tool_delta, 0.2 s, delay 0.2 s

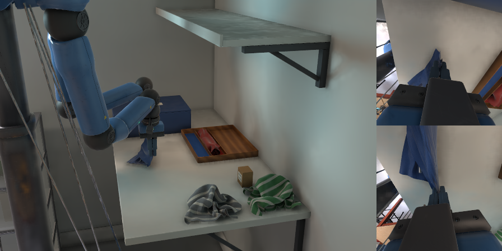R -150 646 1426, 0 100 1, 97 0 23, 6. L -192 645 1615, 0 100 0, 97 0 22, 7. Base. Camera 709, 0 35 94, 100 1 0

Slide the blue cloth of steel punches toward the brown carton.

R501501501500500500497 L502502501500500500498 B500500500
